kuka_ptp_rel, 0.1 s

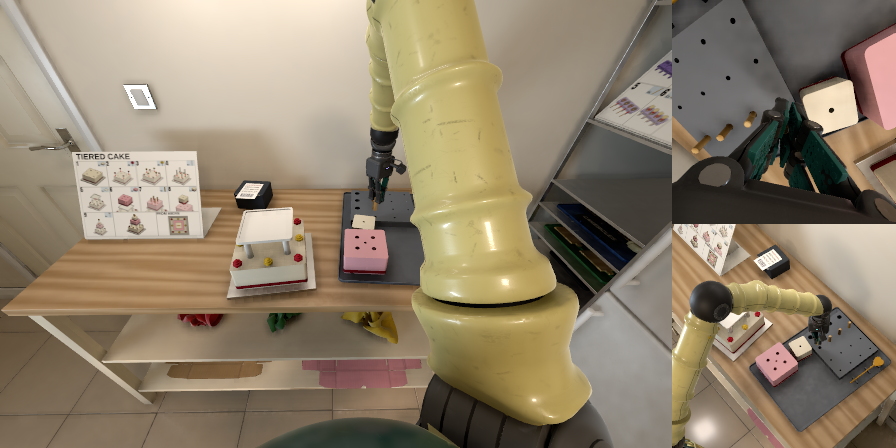R joints 142 14 -36 98 17 -44 -54, 649 -637 127, 1 0 -100, -8 100 0, 3. Torso joints 555. Base. Head -37 38. Camera 120 -55 615, 62 -47 -62, -61 -80 0

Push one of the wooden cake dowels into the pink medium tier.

PTP_REL {A1 1.50, A2 -1.32, A3 0.14, A4 2.29, A5 0.03, A6 0.40, A7 0.40}
GRIP(0.4)
